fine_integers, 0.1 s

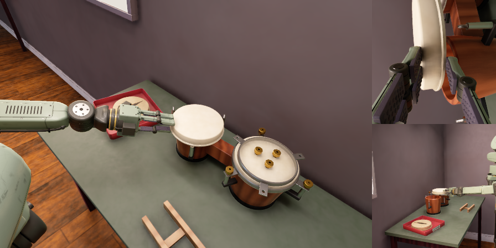R 624 -214 221, 29 -93 -23, -7 22 -97, 30. Base. Camera 122 -303 697, 74 4 -68, 12 -99 7
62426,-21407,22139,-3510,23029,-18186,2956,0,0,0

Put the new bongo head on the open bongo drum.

67261,-22069,20838,-5427,21902,-17297,2392,-17,5,-1
